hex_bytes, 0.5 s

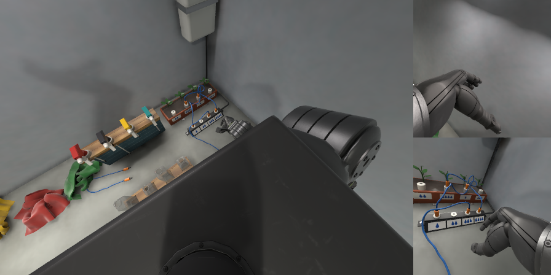R 76 630 338, -31 95 3, 12 0 99, 19, tips 13 18 105, 13 61 105, 5 36 62, -8 33 55, -18 33 50. L -447 74 101, 3 31 95, 100 3 -5, 81, tips 13 10 103, 18 -89 104, 3 -89 105, -11 -90 102, -24 -88 86. Base. Head -34 66. Camera 784, 0 91 41, 100 0 0

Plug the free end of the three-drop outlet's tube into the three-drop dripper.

5824ECAEF7738F597CC448008008008008008008008008008008008008008008007FD8017EE800800800000800800800800800800800800800800800800800800800800800800800800
